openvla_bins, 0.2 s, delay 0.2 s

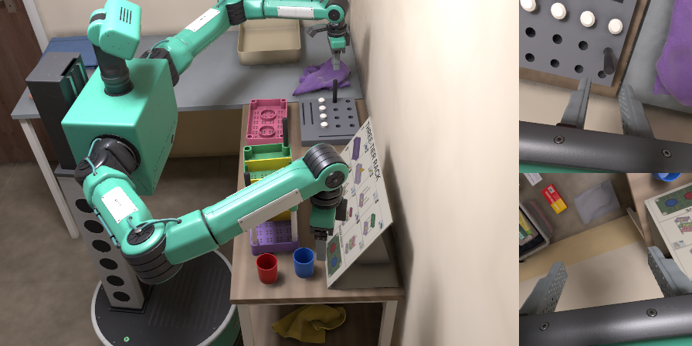R 141 142 1211, 6 74 67, 21 -67 72, 88. L 272 -390 1992, 7 74 67, -5 -67 74, 32. Base. Camera 1269, -7 -74 -67

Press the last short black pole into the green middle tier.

128 128 128 128 128 128 204 129 134 133 128 128 129 73 128 128 128
